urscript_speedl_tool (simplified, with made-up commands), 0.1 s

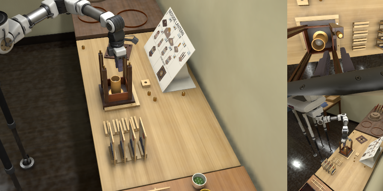R -93 1034 1243, 5 99 -11, 39 -12 -91, 26. Base. Camera 1275, 2 70 71, 100 -2 0

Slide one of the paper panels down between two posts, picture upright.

speedl(in_tool([-0.066, 0.278, 0.004, 0.15, 0.16, -1.40]), a=5)
rq_move(196)
set_base([0.000, 0.000, 0.00])
